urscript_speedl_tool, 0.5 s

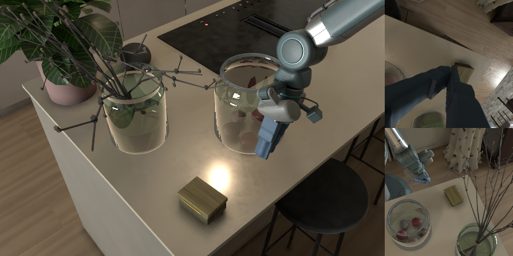R 138 629 603, -24 96 -17, -65 -29 -70, 0. Camera 792, -3 67 74, 100 4 0

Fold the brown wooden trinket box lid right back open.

speedl(in_tool([-0.032, 0.008, 0.102, -0.31, -0.18, 0.80]), a=5)
rq_move(254)
